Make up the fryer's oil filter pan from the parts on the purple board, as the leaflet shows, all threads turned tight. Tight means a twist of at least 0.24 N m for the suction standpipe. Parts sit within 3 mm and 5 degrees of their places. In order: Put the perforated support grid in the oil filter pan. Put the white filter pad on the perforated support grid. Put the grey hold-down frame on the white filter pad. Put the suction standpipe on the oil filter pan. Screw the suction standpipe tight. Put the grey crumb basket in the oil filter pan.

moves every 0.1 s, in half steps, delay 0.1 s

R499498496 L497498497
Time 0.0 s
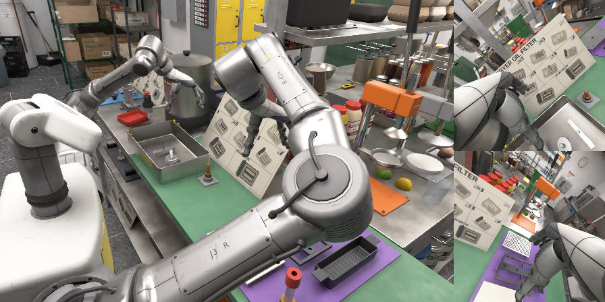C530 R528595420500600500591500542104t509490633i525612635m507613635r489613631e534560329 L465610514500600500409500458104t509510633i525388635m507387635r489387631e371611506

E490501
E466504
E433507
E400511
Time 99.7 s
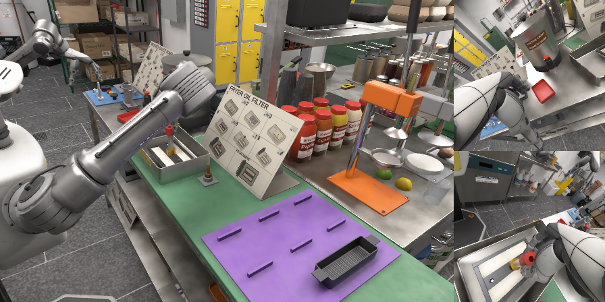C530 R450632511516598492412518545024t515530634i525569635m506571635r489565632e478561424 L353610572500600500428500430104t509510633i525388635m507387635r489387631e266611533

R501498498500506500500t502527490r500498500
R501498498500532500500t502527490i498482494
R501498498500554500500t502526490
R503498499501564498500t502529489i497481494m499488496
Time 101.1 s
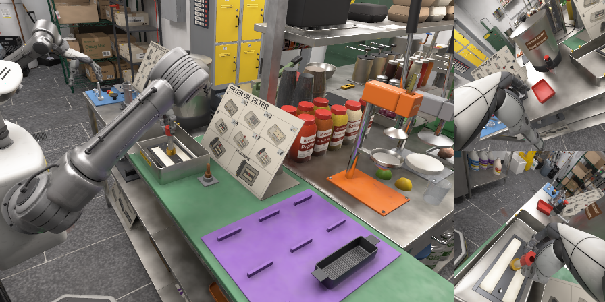C530 R450632511510598486442517579026t515529634i527568636m506573636r489563632e475552419 L353610572500600500428500430104t509510633i525388635m507387635r489387631e266611533

R503498499501498498500t500499500
R503490499t500497500i499503500m500504500r500504500
R503470499501504498500t499493500i499509500m500506500r500510500
R507446492500502500500t500498500i498505499m500502499r500507500
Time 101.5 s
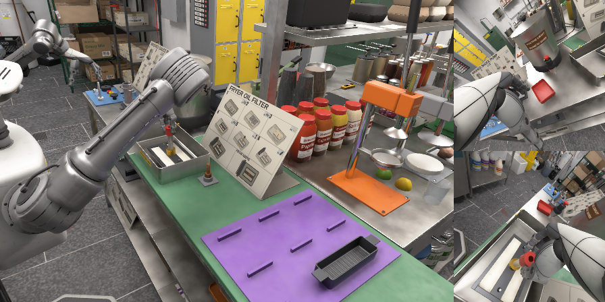C530 R450631511511598486441518579031t515527634i527572636m506576636r489566632e475552419 L353610572500600500428500430104t509510633i525388635m507387635r489387631e266611533

R521428476502482501500t500497500i498506499m500503499r500510500e502488475
R541428457502462501500t499496500i499505499m500505499r500510500
R562446439501452503500t499492500i500508500m500509500r500512500
R576468430501450503500t498490500i500509500m500510500r500512500
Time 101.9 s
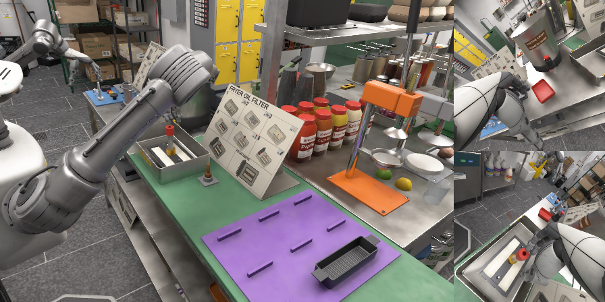C530 R456617506513599489429517568042t514522634i525580635m506581635r489579632e476550413 L353610572500600500428500430104t509510633i525388635m507387635r489387631e266611533

R583486424499448502500t498489500i500510500m500511500r500511500
R581496423499448504500t498490500i500510500m500510500r500511500
R581504423499448504500m500506500
R581508423499448502500
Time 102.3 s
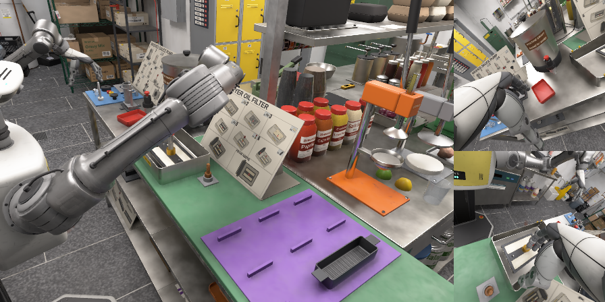C530 R473615491513599496408514537067t512509634i525592635m506594635r489593632e486557403 L353610572500600500428500430104t509510633i525388635m507387635r489387631e266611533

R583512424497446501500e525530484
R583514424497446503500e521528488
R580516425497448503500e519526490
R580518425497448501500
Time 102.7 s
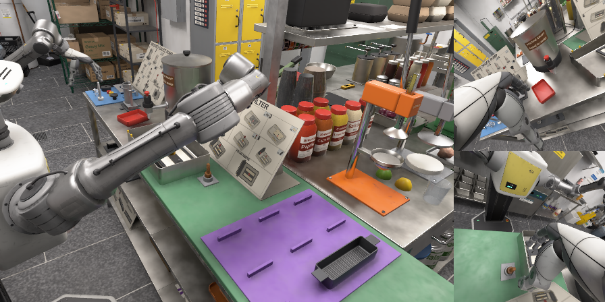C530 R491617475512599501401512500071t512508634i525594635m506595635r489596632e492563396 L353610572500600500428500430104t509510633i525388635m507387635r489387631e266611533

R581518423497448501500
R580518425495448502500
R580520425495448502500
R580522425496448501500
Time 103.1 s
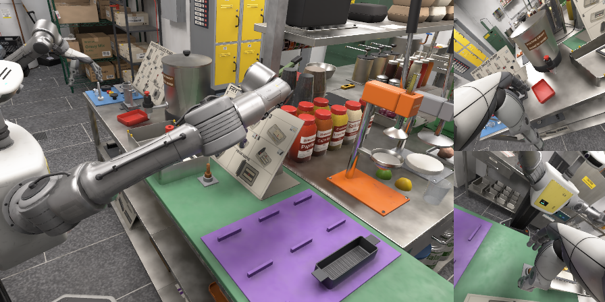C530 R508621460509600504408510463071t512508634i525594635m506595635r489596632e496568392 L353609572500600500428500430104t509510633i525388635m507387635r489387631e266611533

R582522425496448501500e504508495
R580522425496448501500e496492501
R578522426496448501500e491486501
R580524425496446501500e497494497
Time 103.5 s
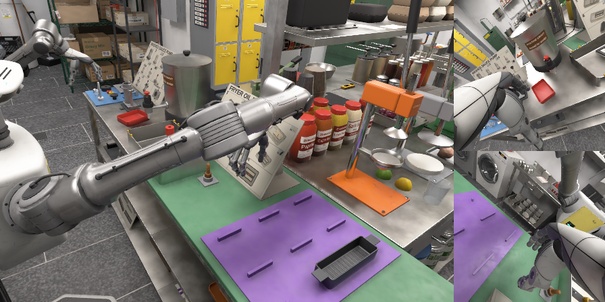C530 R525626444505600506428508431071t512508634i525594635m506595635r489596632e497570390 L353610572500600500428500430104t509510633i525388635m507387635r489387631e266611533

R580524425496446499500e503502491
R580524427496448499500e505506485
R580524425496448499500e506508483
R580524427496448499500
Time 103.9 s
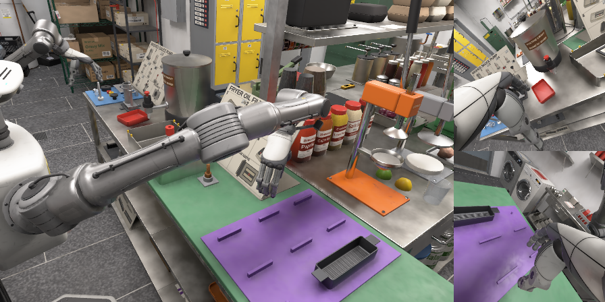C530 R542631429502600506459506409071t512508634i525594635m506595635r489596632e497569386 L353609572500600500428500430104t509510633i525388635m507387635r489387631e266611533

R580526427494448498500
R580526427494448498500
R579526428496446499500
R580526427497446497500
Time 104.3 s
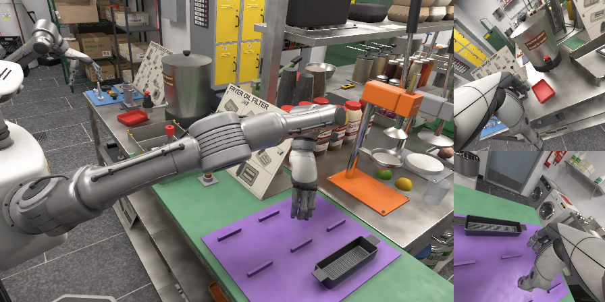C530 R558637414499600504496504400071t512508634i525594635m506595635r489596632e498571380 L353610572500600500428500430104t509510633i525388635m507387635r489387631e266611533

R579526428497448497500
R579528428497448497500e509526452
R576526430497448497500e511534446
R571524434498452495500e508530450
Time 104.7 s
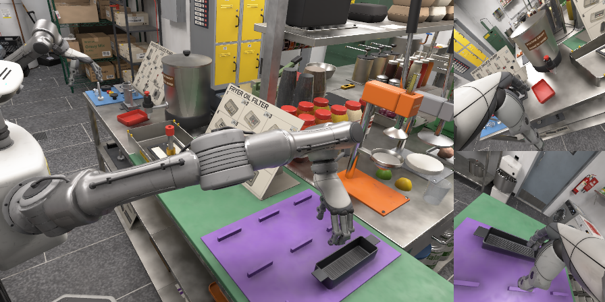C530 R575642399498600501534502406071t512508634i525594635m506595635r489596632e500575371 L353609572500600500428500430104t509510633i525388635m507387635r489387631e266611533

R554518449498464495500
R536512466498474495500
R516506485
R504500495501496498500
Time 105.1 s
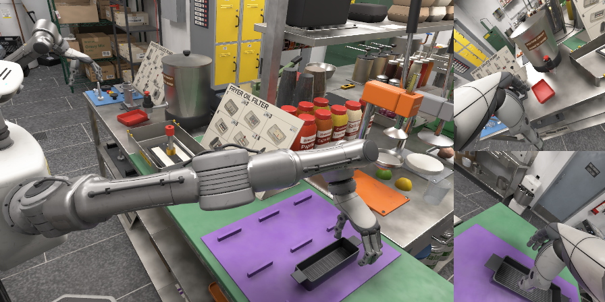C530 R586646389500600500555500416071t512508634i525594635m506595635r489596632e500579362 L353609572500600500428500430104t509510633i525388635m507387635r489387631e266611533

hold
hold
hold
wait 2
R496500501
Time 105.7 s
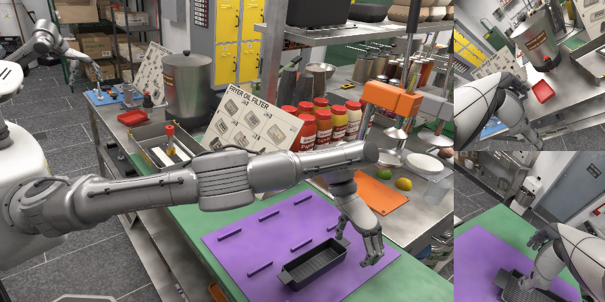C530 R586646389500600500555500417071t512508634i525594635m506595635r489596632e500579362 L353609572500600500428500430104t509510633i525388635m507387635r489387631e266611533

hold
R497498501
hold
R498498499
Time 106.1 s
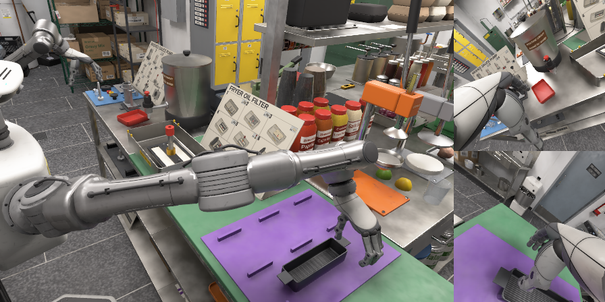C530 R586646390500600500555500417071t512508634i525594635m506595635r489596632e500579362 L353609572500600500428500430104t509510633i525388635m507387635r489387631e266611533

R491498497
R470498495
R447498494
R424500492
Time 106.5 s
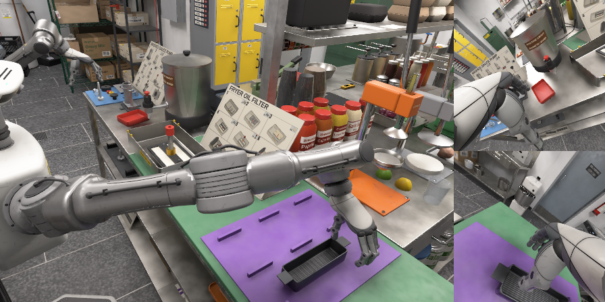C530 R582647389501600500555500417071t512508634i525594635m506595635r489596632e499578359 L353609572500600500428500430104t509510633i525388635m507387635r489387631e266611533

R416500491
R426502493
R449502494
R475502498
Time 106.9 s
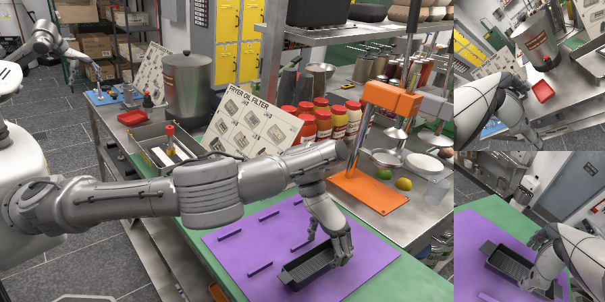C530 R566647388501600500556499417071t512508634i525594635m506595635r489596632e495575348 L353609572500600500428500430104t509510633i525388635m507387635r489387631e266611533

R492500499
hold
hold
R497512497499498502500
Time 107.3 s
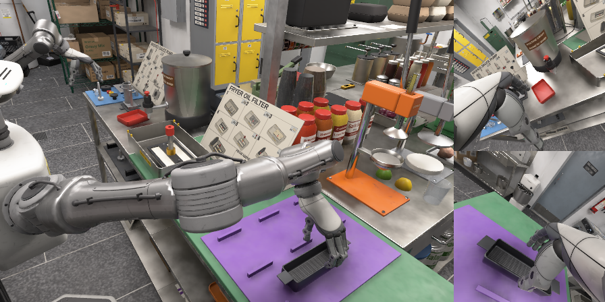C530 R565647388500600500555500417071t512508634i525594635m506595635r489596632e494575346 L353609572500600500428500430104t509510633i525388635m507387635r489387631e266611533

R495526496
R496530499
R498526499
R498522499
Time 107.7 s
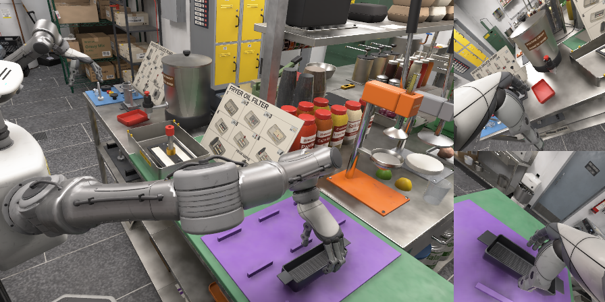C530 R564653388500600499556500417071t512508634i525594635m506595635r489596632e495576346 L353609572500600500428500430104t509510633i525388635m507387635r489387631e266611533

R497520497
R497512497
hold
hold
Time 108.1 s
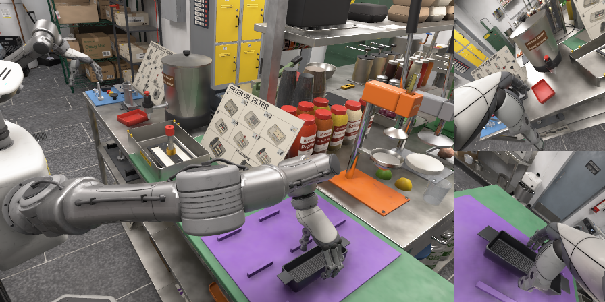C530 R564656387500600499556500417071t512508634i525594635m506595635r489596632e495578347 L353609572500600500428500430104t509510633i525388635m507387635r489387631e266611533

Rt501505500i500495500m500497500r500497500
Rt501506500i500494500m500495500r500496500
Rt501506500i500494500r500496500
Rt501505500i500494500m500495500r500496500
Rt501504500i500495500m500495500r500495500
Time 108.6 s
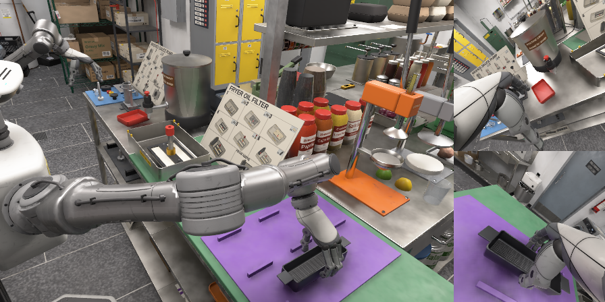C530 R564656387500600499556500417060t512513634i525588635m506591635r489592632e495578347 L353609572500600500428500430104t509510633i525388635m507387635r489387631e266611533

Rt501504500i500495500m500495500r500495500
Rt500499500i500500501m500495500r500495500
Rm500495500r500495500
Rt500506500i500497500m500499500r500495500
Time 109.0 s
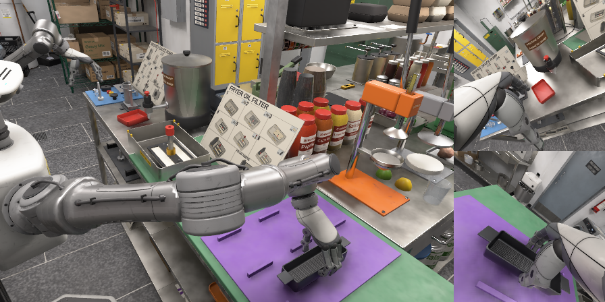C530 R564656387500600499556500417056t513513634i525586636m506586635r489586632e495577347 L353609572500600500428500430104t509510633i525388635m507387635r489387631e266611533

Rt501514499i499493499m500499500
Rt502521497i499490498m500498499r500498499
Rt501519497r500497499
Rt501519497i499490499m500495499
Rt501518498r500497499
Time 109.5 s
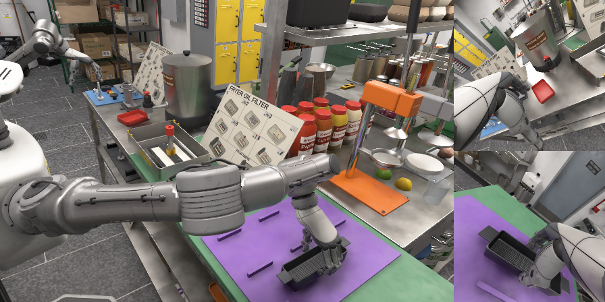C530 R564656388500600499556500417053t513516634i525585635m506586635r489585631e495578347 L353609572500600500428500430104t509510633i525388635m507387635r489387631e266611533

Rt501518498
Rt501518497
Rt501518497
R498492499t501518497r500498500
R498478499t501518497
R494464506t501518497
R481456517500504500500t501518497
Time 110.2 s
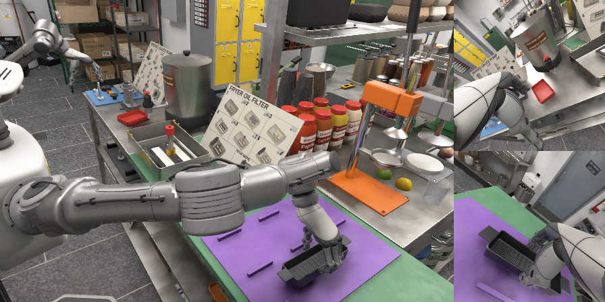C530 R564654388500600500556500417053t513516634i525585636m506585635r488585631e495577346 L353609572500600500428500430104t509510633i525388635m507387635r489387631e266611533

R464454536500516500500t501518498
R443460558500530500500t501518498
R431466573500542500500t501518498
R427470578500546500500t501518497
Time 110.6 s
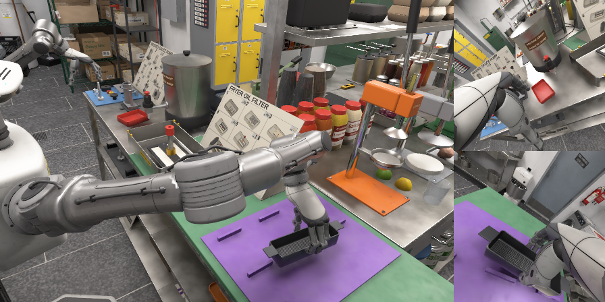C530 R555645397500600500543500410053t513516634i525585636m506585635r488585631e495574350 L353609572500600500428500430104t509510633i525388635m507387635r489387631e266611533

R427472578499546502500t500518497
R425472577499546502500t500518497e507486581
R425472577499546502500t500518497m500494499e504486582
R425470577499546502500t500518497
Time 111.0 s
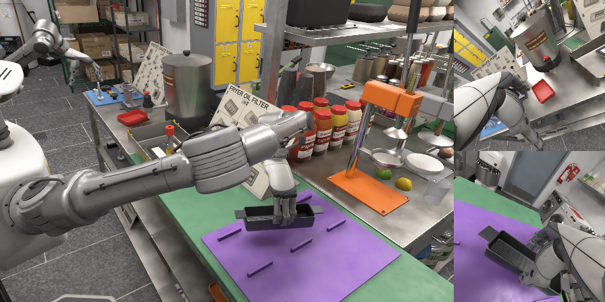C530 R540639414501600500510500401053t513516634i525585636m506585635r488585631e497571365 L353609572500600500428500430104t509510633i525388635m507387635r489387631e266611533

R425472579501546503500t500518497i500489498
R425474577501546503500t500518497e494486576
R425474577499546502500t500518497e488484574
R425472577500546500500t500519497i499490499m500495499e490492569
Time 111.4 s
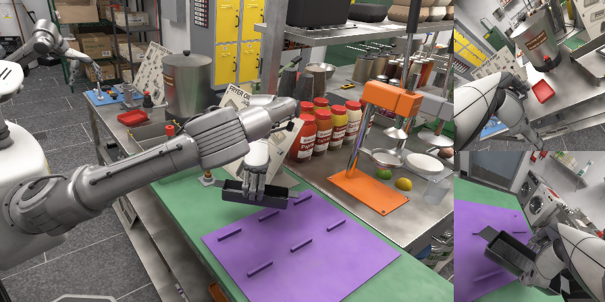C530 R525634431500600500477500403053t513515634i525584635m506585635r489585631e497568379 L353609572500600500428500430104t509510633i525388635m507387635r489387631e266611533

R425476577501546503500t500519497e493500561
R428476576501546503500t500519497e492500559
R428476576501548503500t500519497e490500556
R428474576502548501500t500519497
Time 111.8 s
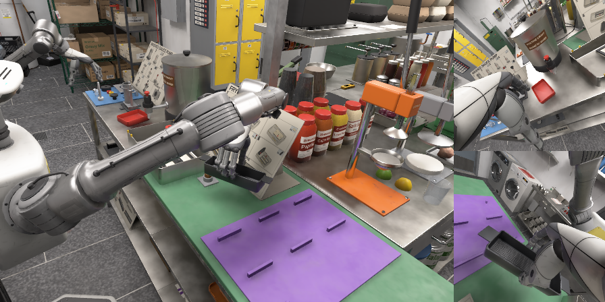C530 R509629448500600499446499416053t513516634i525585636m506585635r489585631e494566392 L353610572500600500428500430104t509510633i525388635m507387635r489387631e266611533

R426474575502546501500t500519497
R426474575502546501500t500519497
R426474575502546501500t500519497
R426474575502546501500t500519497
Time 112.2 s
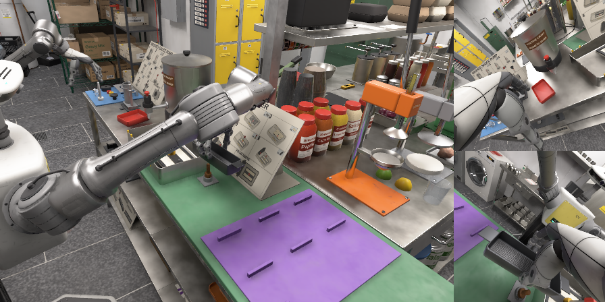C530 R494623465501600499421500439053t513516634i525585636m506585635r489585631e492565402 L353610572500600500428500430104t509510633i525388635m507387635r489387631e266611533

R426474575503546503500t500519497
R426474575503546503500t500519497
R427476578502548501500t500519497
R425478577502548501500t500519497
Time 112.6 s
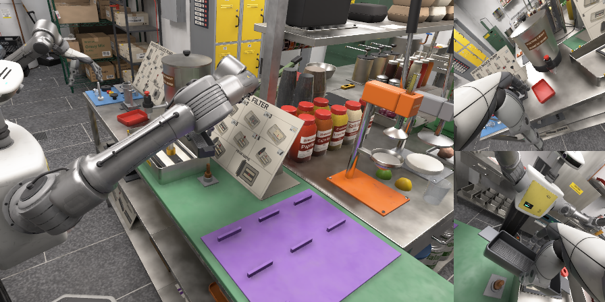C530 R478618481500600499405500468053t513516634i525585636m506585635r489585631e488564409 L353610572500600500428500430104t509510633i525388635m507387635r489387631e266611533

R425478577504546501500t500519497
R425480577504546501500t500519497e471484534
R425482577504546501500t500519497
R425484577502548501500t500519497
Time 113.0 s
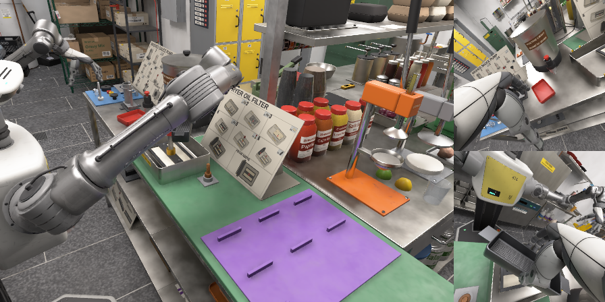C530 R463614498500600499400500502053t513516634i525585636m506585635r489585631e483561417 L353610572500600500428500430104t509510633i525388635m507387635r489387631e266611533

R427488578502548501500t500519497
R427496580504546499500t500519497
R427508578504546499500t500519497
R430522577504548501500t500519497e459492543
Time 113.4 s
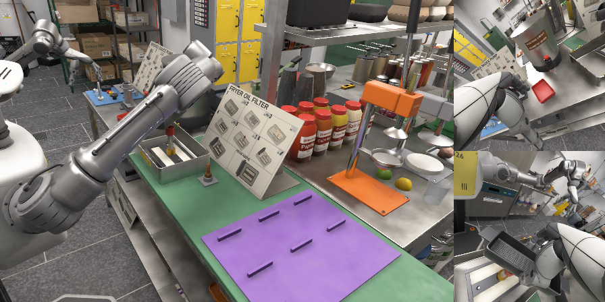C530 R448613516500600499406501535053t513516634i525585636m506585635r489585631e475558424 L353610572500600500428500430104t509510633i525388635m507387635r489387631e266611533

R434536576504548501500t500519497
R438548573504546499500t500519497
R443554569503546499500t499519497
R447558564502546501500t499519497
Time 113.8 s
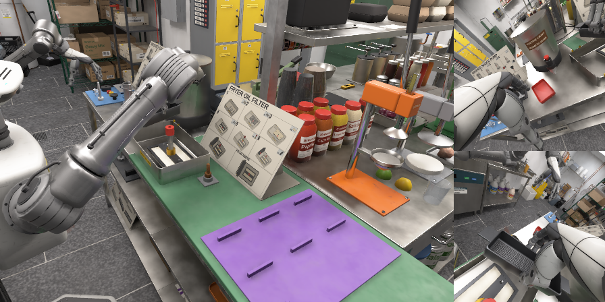C530 R434622532500600499423501564053t513516634i525585636m506585635r489585631e467556433 L353610572500600500428500430104t509510633i525388635m507387635r489387631e266611533

R455556554504540499500t499519497
R466544541504530499500t499519497
R479526524504520499500t499519497
Rt499519497
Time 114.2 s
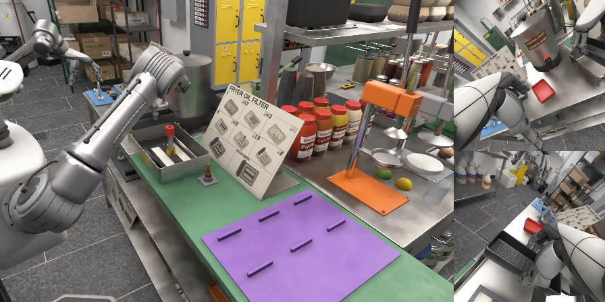C530 R425632543500600499442501581053t513516634i525585636m506585635r489585631e458557442 L353610572500600500428500430104t509510633i525388635m507387635r489387631e266611533

R501500498t499519497
Rt499519497
Rt499519497
Rt499519497
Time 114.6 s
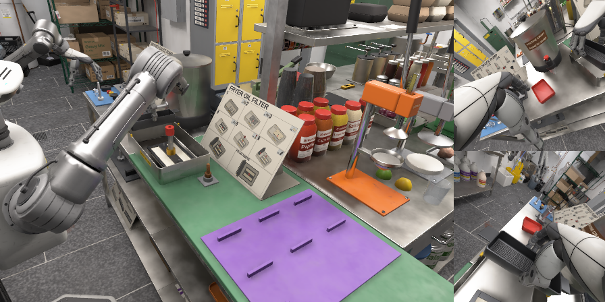C530 R425633544500600500444500583053t513516634i525585636m506585635r489585631e457557443 L353609572500600500428500430104t509510633i525388635m507387635r489387631e266611533

R499498497t499519497
Rt499519497
Rt499519497
R500496494t499519497
Rt499519497
Rt499519497
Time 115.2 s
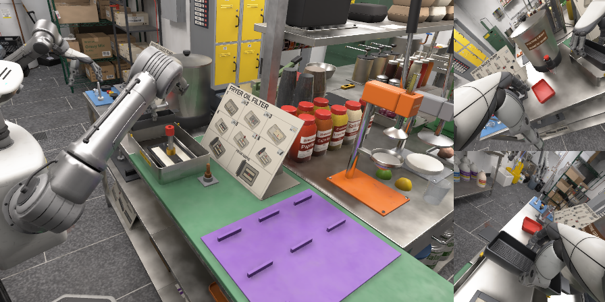C530 R425633544500600500444500583053t513516634i525585636m506585635r489585631e457557442 L353610572500600500428500430104t509510633i525388635m507387635r489387631e266611533

Rt499519497
Rt499519497
R501500498t499519497
R504514499t499519497
R508526501t499519497
R508530501t499519497
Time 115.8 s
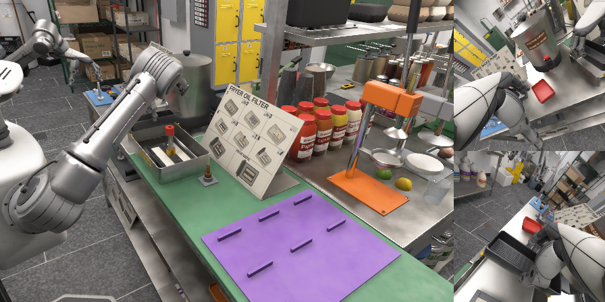C530 R425635544500600500444500583053t513516634i525585636m506585635r489585631e457558443 L353610572500600500428500430104t509510633i525388635m507387635r489387631e266611533

R504526499t499519497
R499524497t499519497
R497522497t499519497
R499522496t499519497
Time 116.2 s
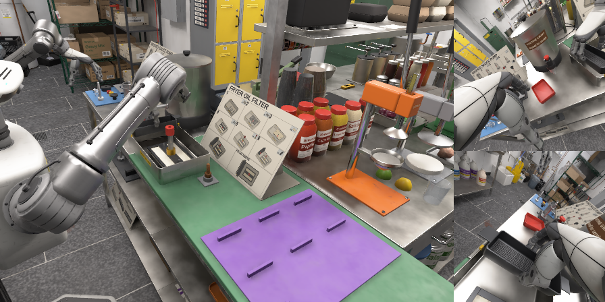C530 R426641545500600500444500583053t513516634i525585636m506585635r489585631e459562444 L353610572500600500428500430104t509510633i525388635m507387635r489387631e266611533

R501522496t499519497
R501522496t499519497
R499520497t499519497
R499512497503500499500t499519497
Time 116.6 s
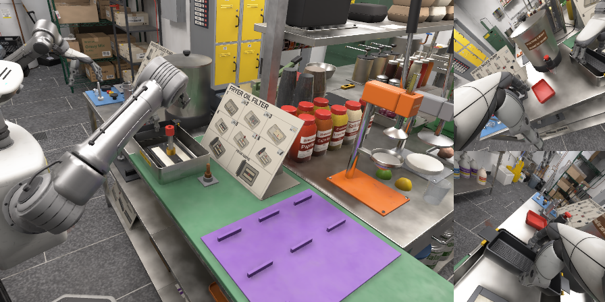C530 R426646544500600500444500583053t513516634i525584636m506585635r489585631e460565446 L353610572500600500428500430104t509510633i525388635m507387635r489387631e266611533

Rt499519497
R501510498500500500500t499519497m500495499
Rt499519497
R501508496t499519497i500491499
R501500496t499519497
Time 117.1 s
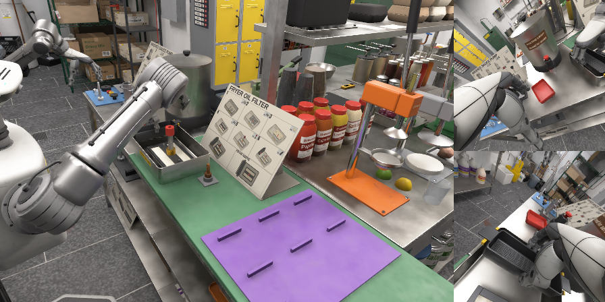C530 R426647545500600501444499583053t513515634i525584635m506584635r489585631e460565446 L353610572500600500428500430104t509510633i525388635m507387635r489387631e266611533

R501492498t499519497
R499486497t499519497
R499480496t499519497
Rt499519497
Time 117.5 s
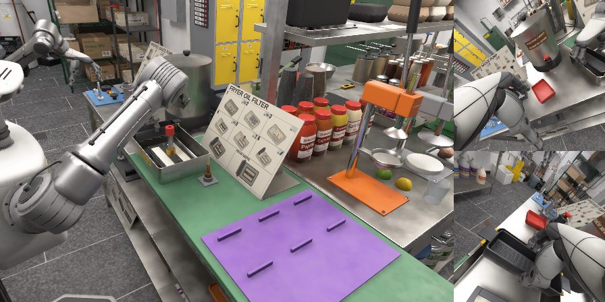C530 R426646545500600501444500583053t513515634i526584636m506585635r489585631e460564446 L353610572500600500428500430104t509510633i525388635m507387635r489387631e266611533

R499490496t499519497
Rt499519497
Rt499519497
Rt499519497
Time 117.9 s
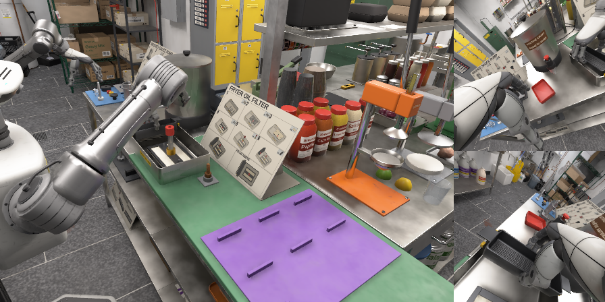C530 R426644545500600501444499583053t513515634i526584636m506585635r489585631e460563445 L353610572500600500428500430104t509510633i525388635m507387635r489387631e266611533

Rt499519497
R501498496t499519497
R503502499502500505500t499519497r501498500
R504506499504500508500t499519497
R503514497t499519497
R499520496501500503500t499519497
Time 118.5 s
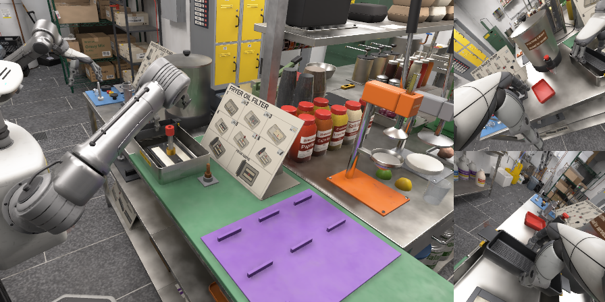C530 R427645545497600502444497583053t513515634i526584636m506585635r489586631e462565445 L353610572500600500428500430104t509510633i525388635m507387635r489387631e266611533

R497512497t499519497
R499506497t499519497
Rt499519497
Rt499519497i499491499
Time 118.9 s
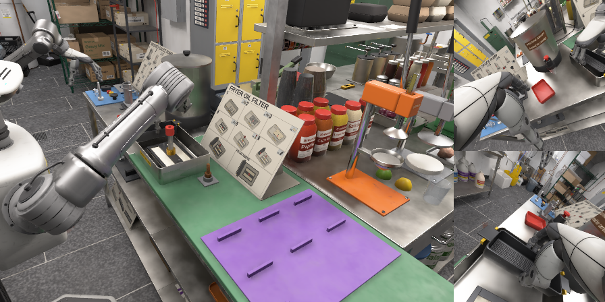C530 R427647545496600503444495583053t513515634i526584636m506584635r489585631e464567445 L353609572500600500428500430104t509510633i525388635m507387635r489387631e266611533

Rt499515498i499493499m500497499
Rt500505500i500498500m500499500r500499500
Rt500499500i500501500m500501500r500501500
hold
Ri500502500m500502500r500502500
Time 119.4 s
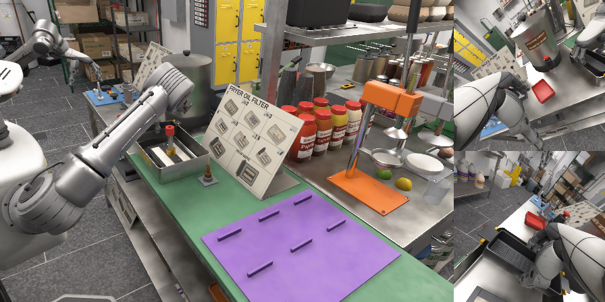C530 R427648545496600503444495583055t512513634i526584636m506584634r489585631e464568445 L353610572500600500428500430104t509510633i525388635m507387635r489387631e266611533

Rt500501500m500503501r500502500
Rt500499500i500503500m500505501r500503500
Ri500504500m500506501r500503500
Rt500499500m500507501
R499504497i500504500m500507501
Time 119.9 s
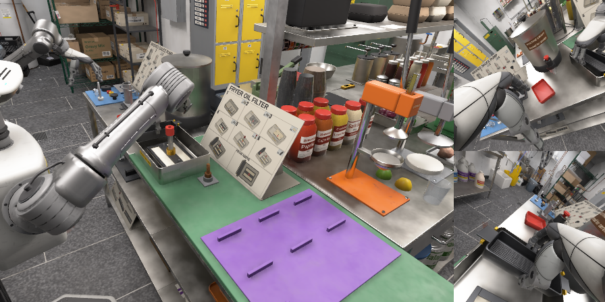C530 R427648545496600503444495583058t512511634i525586635m506584634r489588631e464568445 L353609572500600500428500430104t509510633i525388635m507387635r489387631e266611533

R499502497i500504500m500508502r500502500
R498486499t500501500i500504500r500502500
R498466499i501504500m500508502r500502500
R499450497i501503500m500507501r500501500
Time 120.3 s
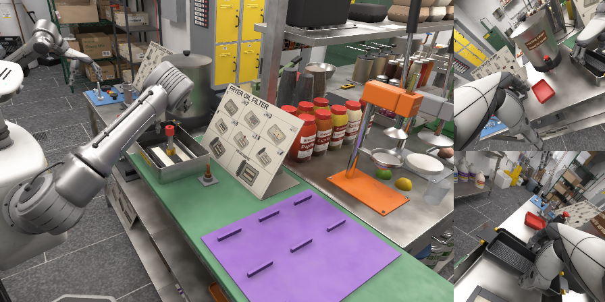C530 R427646545496600503444495583062t512511634i525589635m506590635r489590631e463567445 L353610572500600500428500430104t509510633i525388635m507387635r489387631e266611533

R499440491i500499500m500499499r500499500
R499436485i499499500m500496499r500499500
R499436478
R500436466t500501500
